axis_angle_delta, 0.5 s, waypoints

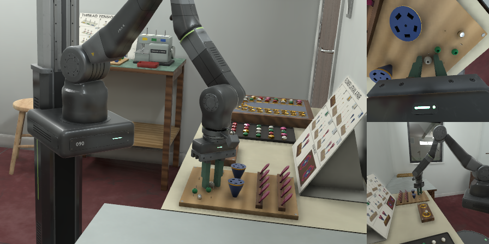R 590 107 14, -1 0 -100, -9 -100 0, 26. Base. Camera 1569 -739 538, -77 58 -27, 59 81 6

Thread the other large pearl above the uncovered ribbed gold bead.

position: -0.1 0.0 0.0; rotation: 0.78 -0.62 0.01 0.4; gripper: 0.0
base: 0.0 0.0 0.0
